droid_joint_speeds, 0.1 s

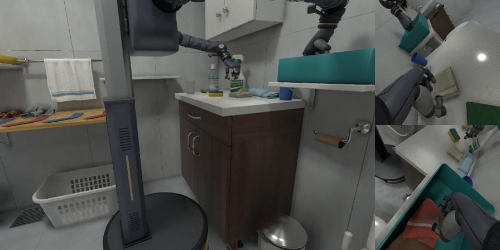R joints 76 46 -72 68 90 -88 -65, 593 -343 1014, -3 -40 -92, 8 91 -40, 1, tips 17 35 106, 19 57 106, 6 45 63, -10 43 56, -22 42 51. L joints 84 44 -102 82 119 -48 -65, 579 168 962, 11 1 -99, -8 100 0, 24, tips 17 -20 106, 16 -75 108, 6 -43 74, -10 -40 66, -22 -39 59. Torso joints 770. Base. Camera -162 -812 1000, 38 89 -26, 91 -41 -3

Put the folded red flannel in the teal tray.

[-0.15, 0.03, 0.09, 0.02, 0.10, 0.16, -0.06, 1.00, 0.000, 0.000, 0.000, 0.000, 0.000, 0.000, 0.000, 0.000, 0.000, 0.000, 0.000, 0.000, 0.000, 0.000, 0.000, 0.00, 0.00, 0.00, 0.01, 0.00, 0.00, 0.01, 0.74, 0.000, 0.000, 0.000, 0.000, 0.000, 0.000, 0.000, 0.000, 0.000, 0.000, 0.000, 0.000, 0.000, 0.000, 0.000, 0.000, 0.000, 0.000, 0.00]
